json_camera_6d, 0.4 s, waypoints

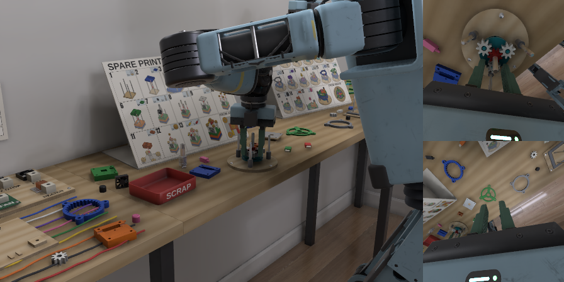R 308 -338 1496, 0 95 30, 92 -11 37, 23. L 107 25 1191, 0 95 30, 97 8 -24, 33. Base. Camera 429, 0 -95 -30
{"right": {"position": [0.308, -0.338, 1.496], "rotation": [-0.387, -0.281, 0.878, 0.922, -0.114, 0.370], "gripper": 0.023}, "left": {"position": [0.107, 0.025, 1.191], "rotation": [0.253, -0.289, 0.923, 0.967, 0.077, -0.242], "gripper": 0.033}, "base": [0.000, 0.000, 0.000]}

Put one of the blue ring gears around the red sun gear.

{"right": {"position": [0.308, -0.338, 1.496], "rotation": [-0.387, -0.281, 0.878, 0.922, -0.114, 0.370], "gripper": 0.023}, "left": {"position": [0.107, -0.045, 1.168], "rotation": [0.252, -0.289, 0.923, 0.968, 0.077, -0.240], "gripper": 0.033}, "base": [0.000, 0.000, 0.000]}
